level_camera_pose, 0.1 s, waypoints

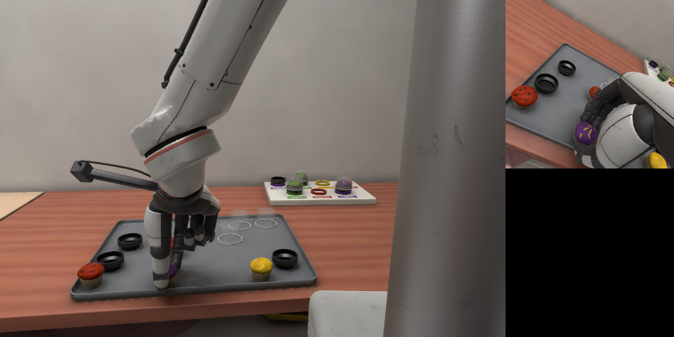R -149 304 546, -13 99 6, -4 -6 100, 36, tips 21 36 176, 34 94 178, 9 93 177, -14 57 92, -30 56 83. Base. Camera 1143, 0 22 97, 100 0 0
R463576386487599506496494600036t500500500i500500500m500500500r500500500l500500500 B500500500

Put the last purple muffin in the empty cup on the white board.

R463571387487599506496494600021t500505499i500499500m500499500r500500496l501501496
